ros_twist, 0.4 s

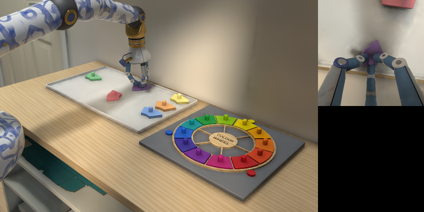R 733 51 31, 11 -1 -99, 34 94 2, 11, tips 0 -14 146, 12 7 146, -12 7 146. Base. Camera -145 -821 543, 67 59 -44, 67 -74 3

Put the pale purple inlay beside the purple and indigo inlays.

twist: {linear: {x: -0.003, y: -0.008, z: 0.051}, angular: {x: 0.00, y: 0.00, z: -0.03}}
gripper: {position: 0.000}
thumb: {thumb_x: 0.000, thumb_y: 0.025, thumb_z: -0.014}
index: {index_x: -0.029, index_y: -0.017, index_z: -0.021}
middle: {middle_x: 0.029, middle_y: -0.015, middle_z: -0.021}
cmd_vel: {linear: {x: 0.000, y: 0.000}, angular: {z: 0.000}}
